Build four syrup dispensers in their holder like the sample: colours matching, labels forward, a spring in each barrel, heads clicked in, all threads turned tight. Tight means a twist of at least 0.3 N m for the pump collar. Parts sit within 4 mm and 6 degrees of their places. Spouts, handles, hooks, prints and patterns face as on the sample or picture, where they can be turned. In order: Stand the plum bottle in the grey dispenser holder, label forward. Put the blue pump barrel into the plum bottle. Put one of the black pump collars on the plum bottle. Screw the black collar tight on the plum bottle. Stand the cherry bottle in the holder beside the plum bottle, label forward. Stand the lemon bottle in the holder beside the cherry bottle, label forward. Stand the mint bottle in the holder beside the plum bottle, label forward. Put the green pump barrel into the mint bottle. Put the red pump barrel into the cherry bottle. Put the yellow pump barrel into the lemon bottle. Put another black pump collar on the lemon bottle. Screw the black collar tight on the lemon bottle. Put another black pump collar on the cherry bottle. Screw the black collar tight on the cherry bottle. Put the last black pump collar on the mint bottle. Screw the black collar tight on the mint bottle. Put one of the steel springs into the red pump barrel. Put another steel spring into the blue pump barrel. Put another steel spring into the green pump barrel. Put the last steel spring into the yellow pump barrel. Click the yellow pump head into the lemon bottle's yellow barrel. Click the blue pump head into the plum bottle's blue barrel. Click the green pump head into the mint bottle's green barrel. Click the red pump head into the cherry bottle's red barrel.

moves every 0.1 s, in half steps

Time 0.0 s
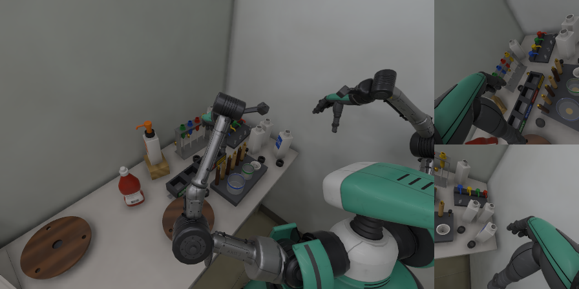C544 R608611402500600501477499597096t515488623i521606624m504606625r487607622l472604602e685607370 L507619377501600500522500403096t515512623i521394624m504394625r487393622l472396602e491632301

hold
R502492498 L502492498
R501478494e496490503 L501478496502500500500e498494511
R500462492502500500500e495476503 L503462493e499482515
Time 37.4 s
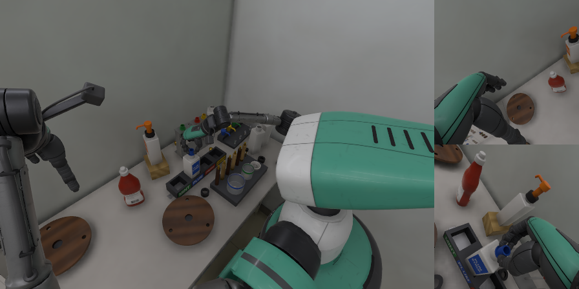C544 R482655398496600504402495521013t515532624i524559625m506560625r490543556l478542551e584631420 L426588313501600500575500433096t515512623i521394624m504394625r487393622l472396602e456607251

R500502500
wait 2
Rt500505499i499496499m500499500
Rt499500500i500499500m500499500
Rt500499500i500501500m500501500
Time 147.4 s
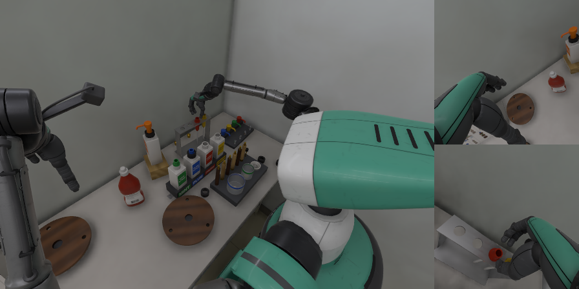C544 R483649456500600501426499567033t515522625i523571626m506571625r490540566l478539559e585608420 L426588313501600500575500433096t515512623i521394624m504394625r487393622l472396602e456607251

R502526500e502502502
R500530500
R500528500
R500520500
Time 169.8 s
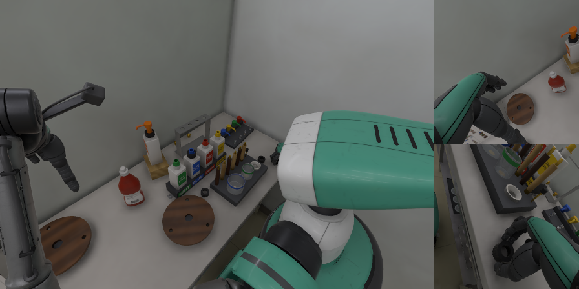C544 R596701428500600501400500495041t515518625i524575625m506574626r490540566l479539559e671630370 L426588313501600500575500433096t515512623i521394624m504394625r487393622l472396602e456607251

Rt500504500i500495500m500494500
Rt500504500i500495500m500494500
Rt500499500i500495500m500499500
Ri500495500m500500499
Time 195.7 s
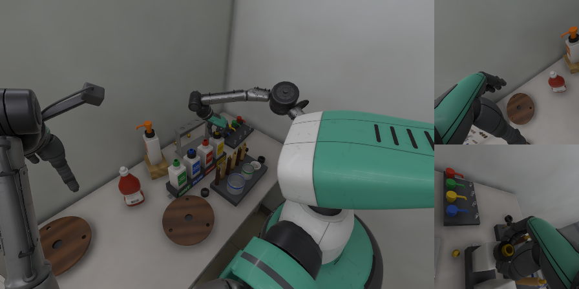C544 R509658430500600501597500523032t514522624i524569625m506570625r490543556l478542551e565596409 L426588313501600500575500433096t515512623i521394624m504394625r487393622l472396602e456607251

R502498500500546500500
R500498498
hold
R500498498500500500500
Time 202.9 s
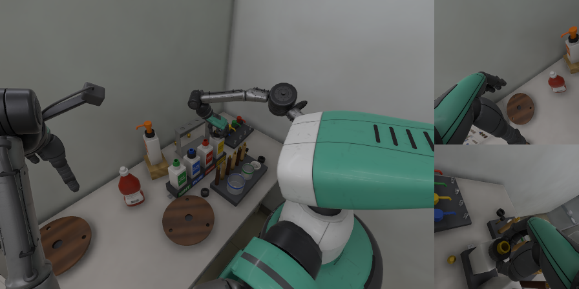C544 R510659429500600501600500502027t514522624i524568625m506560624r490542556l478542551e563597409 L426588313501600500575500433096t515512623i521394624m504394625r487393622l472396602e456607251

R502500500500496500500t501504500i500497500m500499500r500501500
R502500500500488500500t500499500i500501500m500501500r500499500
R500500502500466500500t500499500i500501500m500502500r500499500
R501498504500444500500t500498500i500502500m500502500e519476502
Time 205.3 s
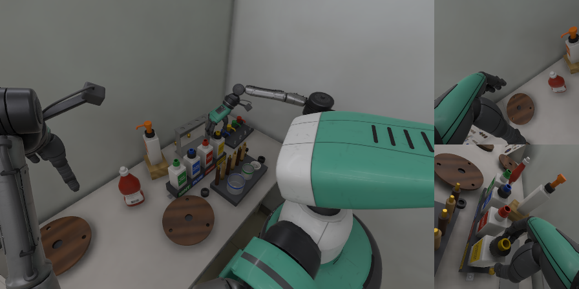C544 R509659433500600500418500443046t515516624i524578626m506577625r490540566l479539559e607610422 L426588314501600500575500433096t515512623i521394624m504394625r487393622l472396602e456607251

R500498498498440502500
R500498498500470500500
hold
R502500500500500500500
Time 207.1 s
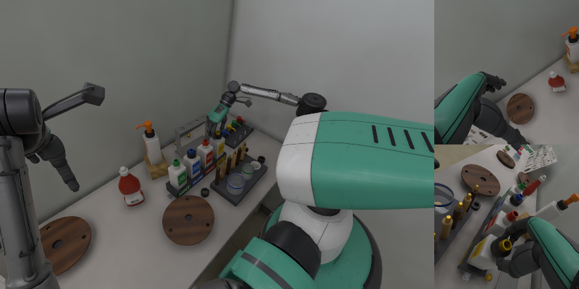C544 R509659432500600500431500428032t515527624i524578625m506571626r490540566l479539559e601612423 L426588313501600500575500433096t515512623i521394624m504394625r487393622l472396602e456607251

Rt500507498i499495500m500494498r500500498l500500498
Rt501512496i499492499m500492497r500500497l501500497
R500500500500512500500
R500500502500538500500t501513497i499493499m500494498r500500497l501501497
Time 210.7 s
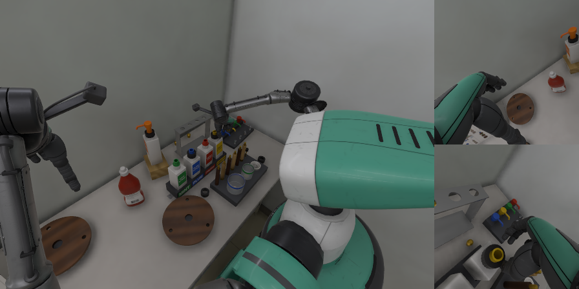C544 R512659432498600501536500593044t508519624i524579626m506578626r490540564l479539558e587598419 L426587313501600500575500433096t515512623i521394624m504394625r487393622l472396602e457607250

Rt512475499m500504499l500500502
Rt510485498r500500502
Rt502500500l500500501
Rt498509501
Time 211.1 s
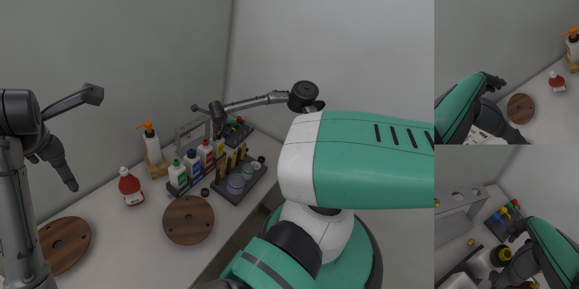C544 R511659432499600501536500593062t518503623i524581625m506580625r490540566l478539559e586598418 L426588313501600500575500433096t515512623i521394624m504394625r487393622l472396602e457607250

R502498500t496511501
hold
Rt499504500
hold
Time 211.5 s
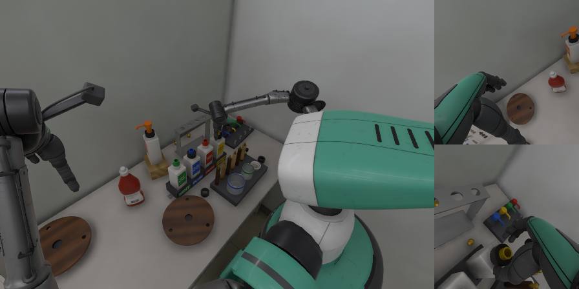C544 R511659432499600501536500593054t515512624i524581625m506580625r490540566l478539559e586598418 L426588313501600500575500433096t515512623i521394624m504394625r487393622l472396602e457607250

hold
hold
R500500502500496500500i500499500
R500502502500488500500t500507500i500497500m500497500r500500499l500500499
R498500502500466500500t501514499i499493499m500494499r500500497l501500497
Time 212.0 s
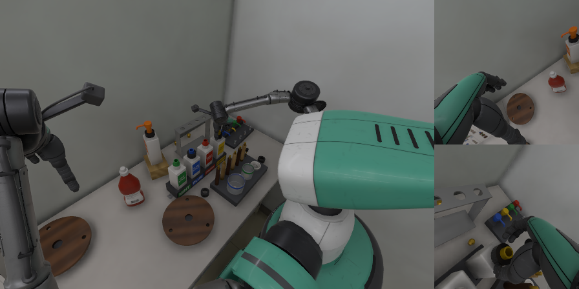C544 R511659432499600501530500596048t515515624i524579625m506579625r490540566l478539559e587598419 L426588313501600500575500433096t515512623i521394624m504394625r487393622l472396602e457607250

R496500501500444500500t501520497i499491499m500491498
R494500501500422500500t501515497r500500497l501501497e565502509
R495500503500406498500t499494501i501503501m500503502r500500502l500500502
R499500504500398500500t497491501m500506502r500500502l500500502
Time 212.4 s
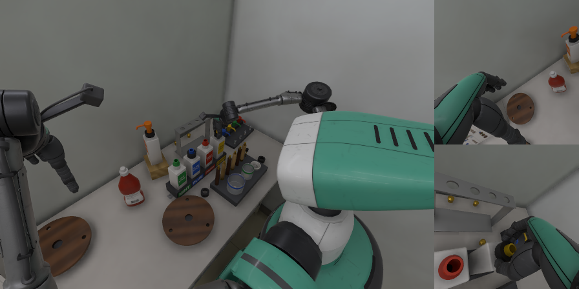C544 R509659432500600500471500596040t517520624i523574625m506575625r490540564l479539557e599599420 L426588313501600501575500433096t515512623i521394624m504394625r487393622l472396602e456607250

R501500504500398500500t497490501e589528504
R502500502500410502500t498496500r500500501l500500502
R500498500500428502500m500499500
R500498500500458502500t500502500m500499500
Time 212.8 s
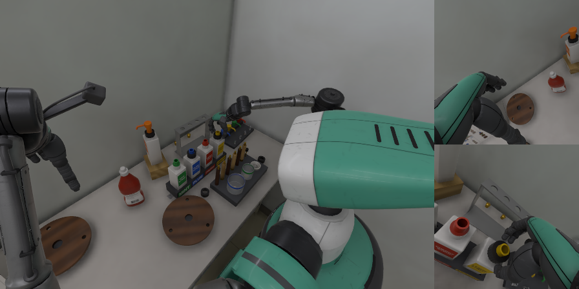C544 R510659433500600501422499563048t514514624i524577626m506578625r490540566l479539560e614604421 L426588314501600500575500433096t515512623i521394624m504394625r487393622l472396602e457607250

hold
R500500500498498500500t501502500
hold
hold
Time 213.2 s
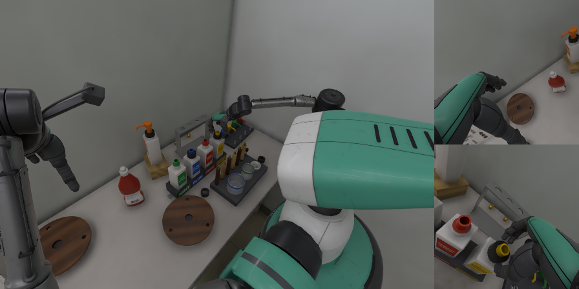C544 R509659432500600501421499561046t515515624i524577626m506577625r490540566l479539560e615605420 L426588313501600500575500433096t515512623i521394624m504394625r487393622l472396602e456607250

hold
hold
hold
R500500498
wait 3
Rt500505500i500494500m500495500
hold
Rt500500499i500494500m500495500
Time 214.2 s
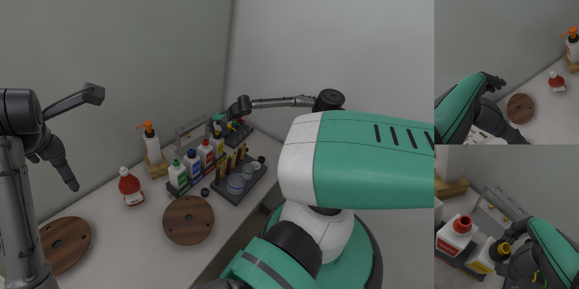C544 R509659432500600501421499561038t515519624i524572626m506573625r490540566l479539560e615605420 L426588313501600500575500433096t515512623i521394624m504394625r487393622l472396602e457607250

Rt500498500i500494500m500495500
Ri500494500m500495500
Ri500493500m500495500
Ri500493500m500495500
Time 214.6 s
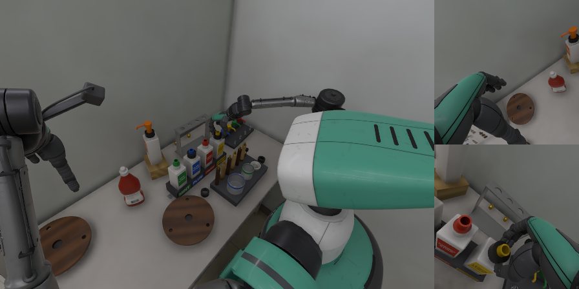C544 R509659432500600501421499561036t515515624i524566626m506567625r490540566l479539560e615605420 L426588313501600500575500433096t515512623i521394624m504394625r487393622l472396602e457607250

Ri500499499m500495500
Rm500495500
Rm500495500
Rm500495500
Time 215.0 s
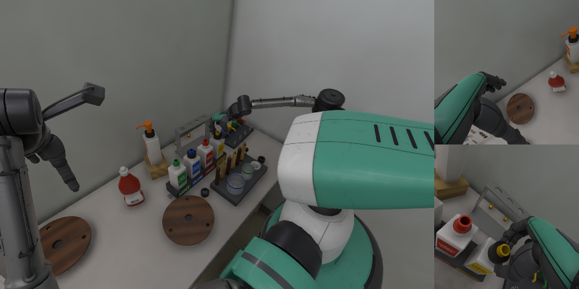C544 R509659432500600501421499561033t515515624i524566625m506561626r490540566l479539560e615605420 L426588313501600500575500433096t515512623i521394624m504394625r487393622l472396602e457607250

Rm500494500
Ri499500500m500494500
Rt501510499i499497499m500497498
Rt502526495i498490498m499491495r500501498l500500498
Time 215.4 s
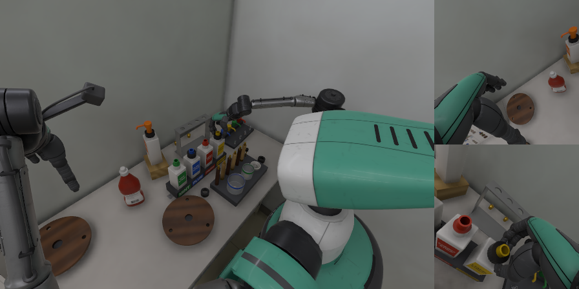C544 R509659432500600501421499561029t515517624i524566625m506557626r490540566l479539560e615605420 L426588313501600500575500433096t515512623i521394624m504394625r487393622l472396602e457607250

Rt502530492i498488496m499489493r500500497l501500497
R500498500500504500500t503530491i498484495m499488493
R500498500500510500500t503527491i498480493m500493496r500500497l501500497e496490499
R500498500500518500500t504528490i497474491m500495499r500500497
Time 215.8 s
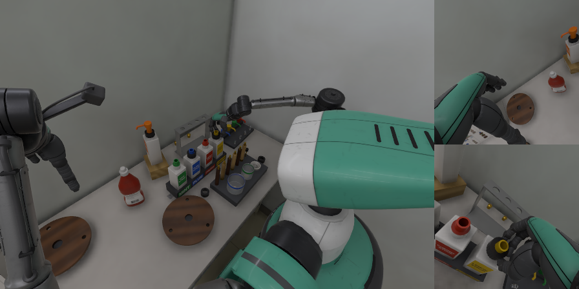C544 R509659432499600501424499565015t514527623i525567626m506547620r490540562l479539556e614605420 L426588314501600500575500433096t515512623i521394624m504394625r487393622l472396602e457607250

R502500498500522500500t504529490i496473490m500497501r500500497l500500498
R502500498500524500500t506533487i495471489m500496499r500500497l500500498
R500500500500522500500t507536485i494471488m500496498l500500498
R500500500502514500500t510538482i490469486m500495497r500501497l500501498
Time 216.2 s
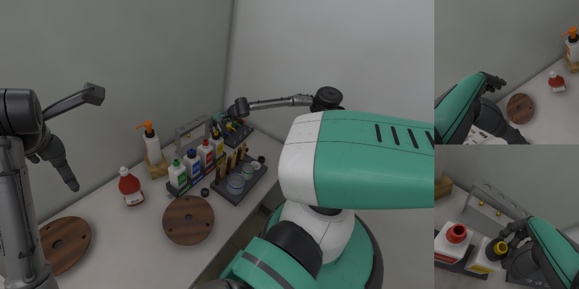C544 R510659432499600500434499575007t509531622i532564625m506544620r491540559l479539554e612603421 L426588313501600500575500433096t515512623i521394624m504394625r487393622l472396602e457607250

Rt513532485m499492494l500501498
Rt510532483i496482493m497483491
Rt506527485i498491497m496481490r499501499l500501499
Rt506526486i499490496m497480489l500501499
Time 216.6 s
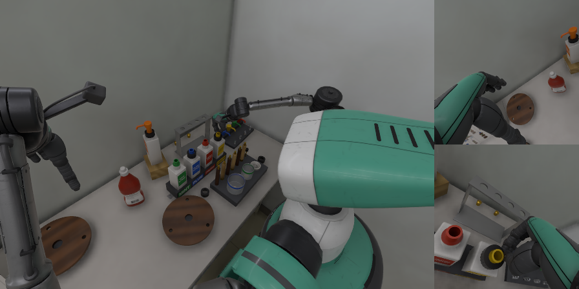C544 R510659433499600501437498577000t512544619i519547621m506548623r490541557l478541552e611603421 L426588314501600500575500433096t515512623i521394624m504394625r487393622l472396602e457607250

R498500492t502492506i505514505m501503502r500499509l500498508
Rt503496506
Rt503497505
Rt502488503i501505501m500510500
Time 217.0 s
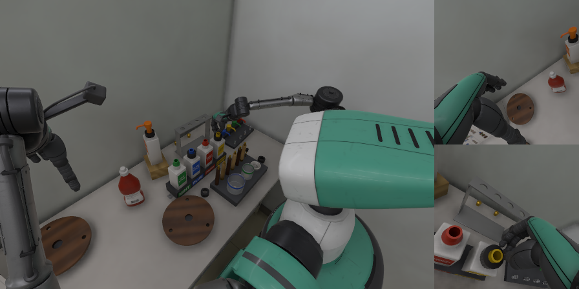C544 R510658433499600501436498577000t513544623i524560625m507553626r490540565l478539560e611603420 L426588314501600500575500433096t515512623i521394624m504394625r487393622l472396602e457607250

Rt503479501i500508500m500515499
Rt504469501i500512500m500518500
R498506492498500498500t506462500i500516500m500518500
Rt510464498i500514500m500514500
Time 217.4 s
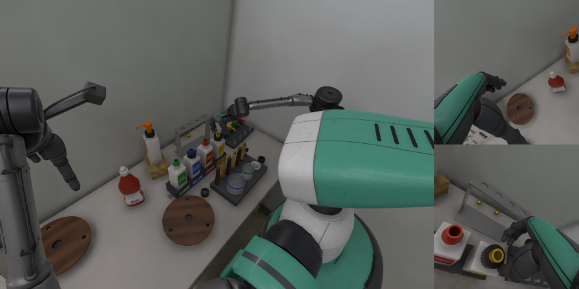C544 R510659433500600500437500577047t512512624i524575625m507575626r490540566l478539560e611603421 L426588314501600500575500433096t515512623i521394624m504394625r487393622l472396602e457607250

Rt511476497
Rt504498500
Rt499511503
Rt497514503
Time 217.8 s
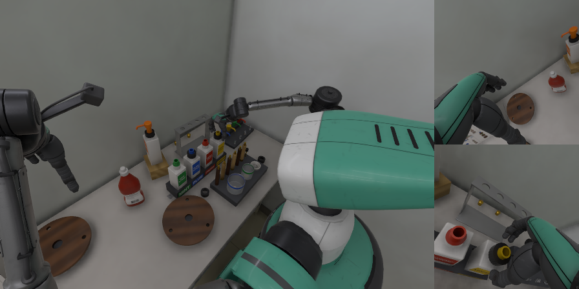C544 R509659432500600500436500577059t518506624i524580625m507580625r490540566l478539560e611603421 L426588313501600500575500433096t515512623i521394624m504394625r487393622l472396602e457607250

Rt496510501
hold
hold
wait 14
R500498500500496500500m499499500
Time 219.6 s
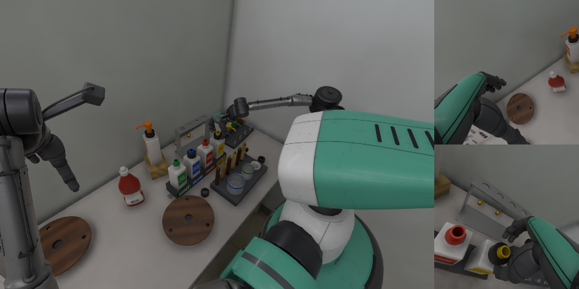C544 R510659432500600500436500577053t515513624i524580625m507580625r490540566l478539560e611603421 L426588313501600500575500433096t515512623i521394624m504394625r487393622l472396602e457607250

R500498500500488500500t500510500i500495500m499495499r500500499l501500499
R502498500500468500500t501523496i499488498m499488497r500500497l501501498
R502500500500446500500t503536491i498481497m500482495l501500497
R500500500500426500500t500494501i500502501m500503501r500500502l500500501e532514495
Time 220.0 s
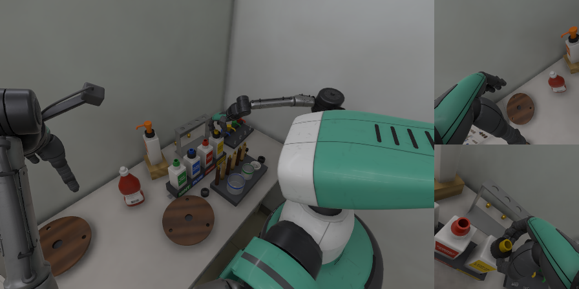C544 R510659432500600501421500561030t515527623i523574625m506569623r490540563l479539558e615605420 L426588313501600500575500433096t515512623i521394624m504394625r487393622l472396602e457607250

R500498500500414500500t499487502i501504501r500500502
R500498500500410500500t499485501m500511502
R498498500498410500500t500493500m500504501r500500501
R498500502498416502500t501500500i500500499m501500500
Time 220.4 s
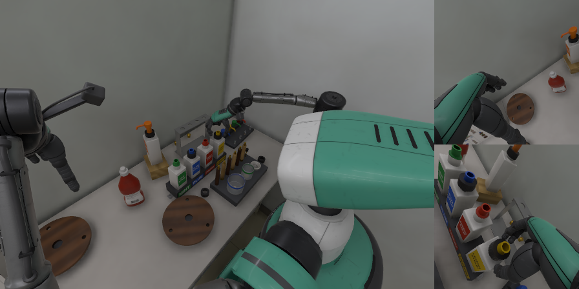C544 R510659432501600501400501502050t515513624i524578626m506579625r490540566l479539560e616608421 L426588313501600500575500433096t515512623i521394624m504394625r487393622l472396602e456607250

R500500500500424502500t500503500i500499500m500499500e473506506
R500498500500448502500m500499500
R500496498500476500500
hold
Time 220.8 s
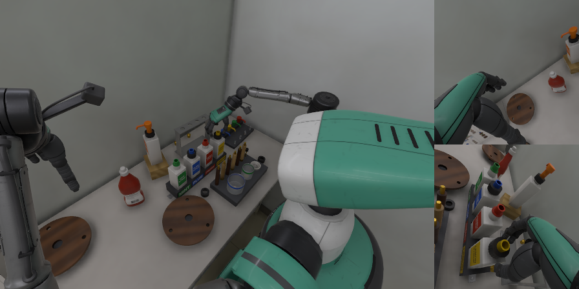C544 R509658432499600501406500465046t515516624i524577626m506578625r490540566l479539560e612609422 L426588313501600500575500433096t515512623i521394624m504394625r487393622l472396602e457607250

hold
Ri500499500m500499500
Rt500505500i500494500m500495500
R500500500m500495500
Rt500505500i500499500m500495500
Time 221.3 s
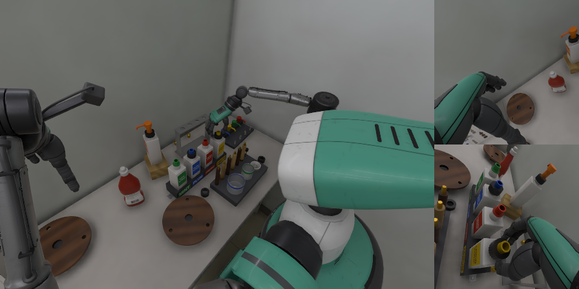C544 R509659432500600501406500465038t515520624i524573626m506573625r490540566l479539560e612609422 L426588313501600500575500433096t515512623i521394624m504394625r487393622l472396602e457607250

Rt500504500m500495500
Rt500504500m500495500
Rt500504500m500495500
Rt500505500m500495500
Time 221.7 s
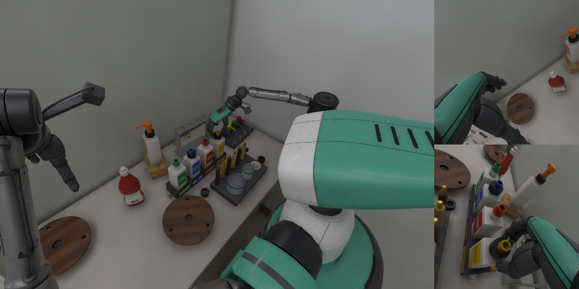C544 R509659432500600501406500465032t515524625i524575626m506567626r490540566l479539560e612609422 L426588313501600500575500433096t515512623i521394624m504394625r487393622l472396602e457607250

Rt500505500m500495500
Rt500507498i499494499m500496498
Rt502522493i498487497m500490495r500500498l500500498
Rt504534486i498480495m499486493r500500497l501500497
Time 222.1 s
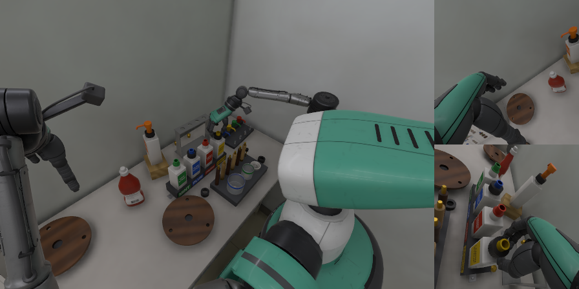C544 R509659432500600501406500465022t515530623i524574625m506561623r490540565l479539559e612609422 L426588314501600500575500433096t515512623i521394624m504394625r487393622l472396602e457607250

Rt505536484i498478494m499486494
R502498500500504500500t505534484i497475493m500489496r500500497l501501497
R502500500500510500500t506533483i496469490m500496499r500500497
R502500500500518500500t507532483i495466489m500500501l500500498
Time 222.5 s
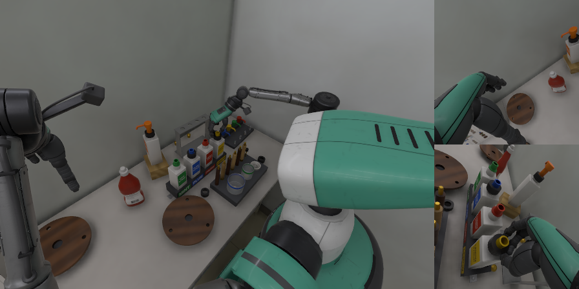C544 R509659433499600501405499470001t513544619i524569625m506551620r491540561l479540555e612609421 L426588313501600500575500433096t515512623i521394624m504394625r487393622l472396602e457607250

R504498499500524500500t508534482i495464488m500499501r500500497l500500498
R507500494500524498500t506524486i499480493m500487494l500500498
R509496492500520500500t504517490m499484492r499500497l500501498
R509498492500512500500t504517490i500484494m501487493r499501498l500501498
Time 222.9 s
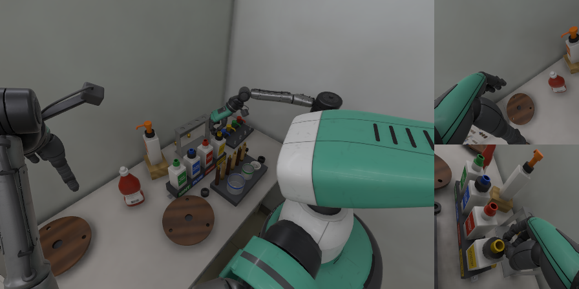C544 R509658433499600501401499486000t517558614i523562624m505543616r490540558l479540553e615609421 L426588314501600500575500433096t515512623i521394624m504394625r487393622l472396602e457607250

Ri498481493m501495499
R507500493t503515491i497479492m500495499r500501499l500501499
Rr500501499l500501499
Rt503511493i495478491m500496498r500501499
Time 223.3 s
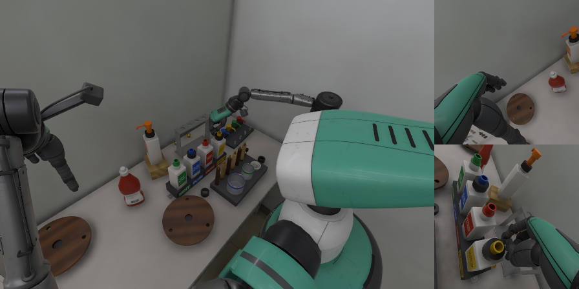C544 R509658433499600501401499487000t517564612i526561624m505540616r490541557l478541551e615609421 L425588314501600500575499433096t515512623i521394624m504394625r487393622l472396602e457607250

Rt503510494i494478492m500496499r500502499
Rm500496498
Rt502504497i497483493m500501500r500501501l500500501
Rt501481508i500497498m501519507r500499504l500500503
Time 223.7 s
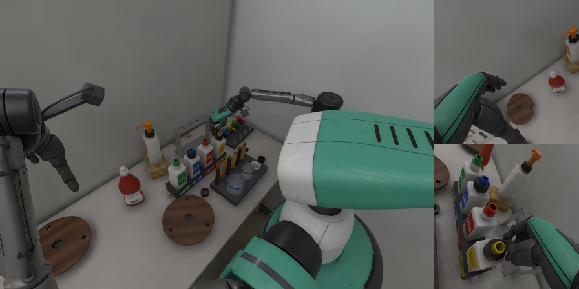C544 R509658433499600501401499487000t516564612i523562625m505538616r490543556l478542551e615609421 L426588313501600500575500433096t515512623i521394624m504394625r487393622l472396602e457607250

Rt500460512i501514500m500535509r500498508l501498506
Rt499452512i501518500m500539509r500499505l501498506
Rt499453511i500517500m501530506
Rt502453506i500508500m501514501r500500502l500499503
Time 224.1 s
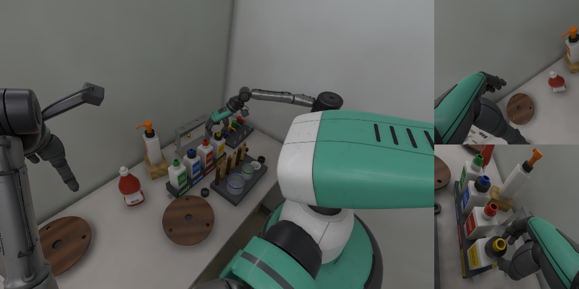C544 R509658433500600500401500486035t513527623i524579625m505575625r490541563l479540558e615609421 L425588314501600500575500433096t515512623i521394624m504394625r487393622l472396602e457607250

Rt502477500i499502500
Rt500496500r500500502
Rt500506500r500500502
Rr500499501
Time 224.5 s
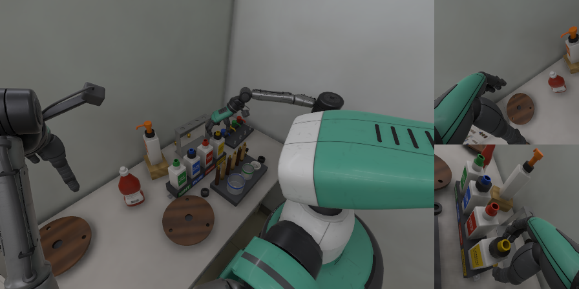C544 R510659432500600500401500486056t515509624i523581625m506581625r490541565l479539560e616609421 L426588313501600500575500433096t515512623i521394624m504394625r487393622l472396602e457607250

Rt500504500
hold
hold
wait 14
R500500500500496500500t500503500i500497500m500497500
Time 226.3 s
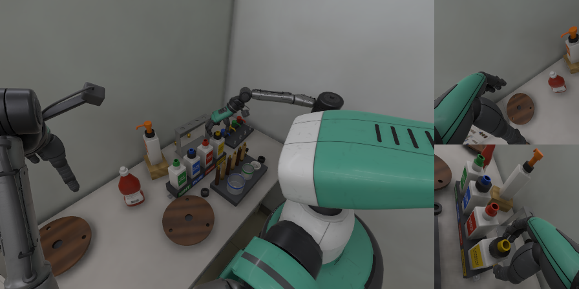C544 R510659432500600500401500486053t515513624i523581625m506581625r490540566l479539560e616609421 L426588313501600500575500433096t515512623i521394624m504394625r487393622l472396602e457607250

R500500500500488500500t500509500i500496500m500496500l500500499
R499502496500468500500t500502500i500498500m500498500l501500500
R501504494500446500500t500508499i500495499m500496499l500500499
R498504490500422500500t500498500i500499500m501500500l500500501
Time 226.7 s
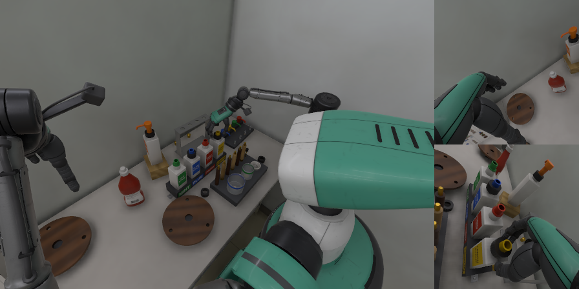C544 R510659432500600500407500464043t515519624i523577625m506577625r490540566l479539559e612610422 L426588313501600500575500433096t515512623i521394624m504394625r487393622l472396602e457607250

R498504488500406500500m500501500e426508507
R498502490500400500500i500502501e415500501
R499498496500402500500
R500496498500412500500
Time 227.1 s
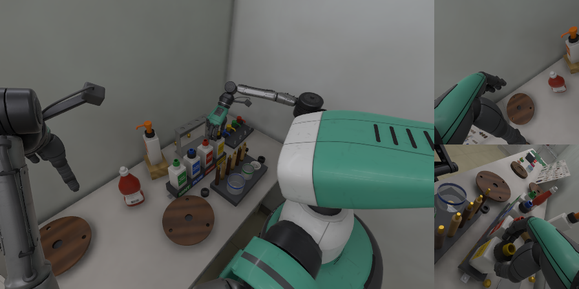C544 R509659430499600500451500413046t515517624i523578626m506578625r490540566l479539560e595611422 L426588314501600500575500433096t515512623i521394624m504394625r487393622l472396602e457607250

R500500498500430500500
R500500500500460500500
hold
R502500502502498500500
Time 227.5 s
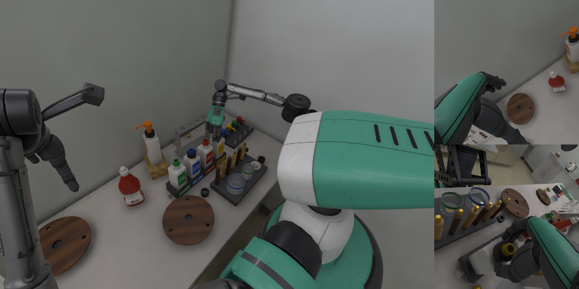C544 R509660430499600500483499402046t515517624i523578626m506578625r490540566l479539560e585613421 L426588313501600500575500433096t515512623i521394624m504394625r487393622l472396602e457607250

hold
Rt500503500i500497499m500498500
Rt500505500i500494499m500496500
Ri500495500
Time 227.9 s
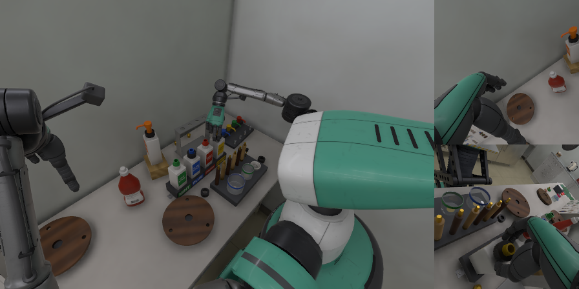C544 R509660430499600500483500401041t515519624i523575625m506576625r490540566l479539560e585613421 L426588313501600500575500433096t515512623i521394624m504394625r487393622l472396602e457607250

Rt500504500i500496500m500496500
Rt500503500i500496500m500496500
Rt500498500i500496500m500496500
Ri500501500m500496500
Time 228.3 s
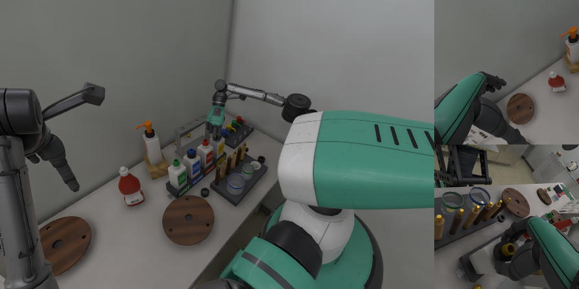C544 R510660430499600500483500402036t515520624i524571625m506571625r490540566l479539560e585613421 L426588313501600500575500433096t515512623i521394624m504394625r487393622l472396602e457607250

Rt500509498i500497499m500498499l500500499
Rt502527493i499489497m500490496r500501498l501500498
Rt504541484i498480494m500482492r500500497l501500497
Rt505543482i497478493m499479491r500500497
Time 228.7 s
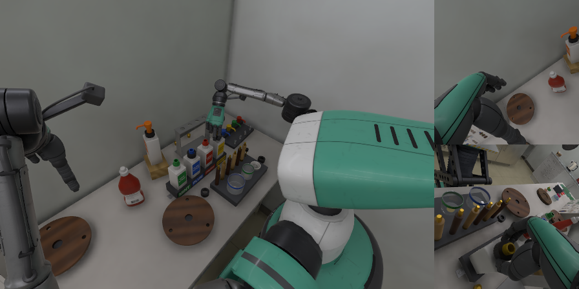C544 R510660430499600500483500402031t515524624i524570625m506570624r490540564l479539558e585613421 L426588314501600500575500433096t515512623i521394624m504394625r487393622l472396602e457607250

R500498498500506500500i497477493m499478491r500500497l501500497
R500498498500514500500r500500497
R500498500500522500500r500500497l501500498
R500498500500526500500t505543481r500500497l500500498e524494505
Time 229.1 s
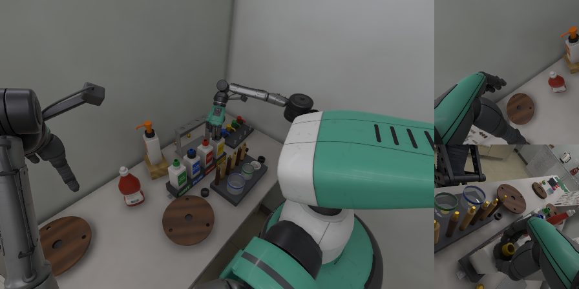C544 R509660430500600501474500404031t515523624i524569625m506569624r491540560l480539555e588613422 L426588313501600500575500433096t515512623i521394624m504394625r487393622l472396602e457607250

R500498500500524500500
R500498500500518500500r500501498l500501498
R500498500500510502500
hold
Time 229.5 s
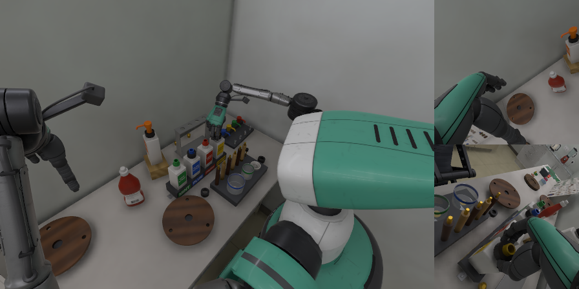C544 R509660430499600501462500408031t513524624i525569625m506570625r491541558l479540553e592612422 L426588313501600500575500433096t515512623i521394624m504394625r487393622l472396602e456607250

Rt509543481r499501498l500501499
R500500500
R500500500500502500500
R500500500500508500500r500502499l500501499
R500500500500514500500
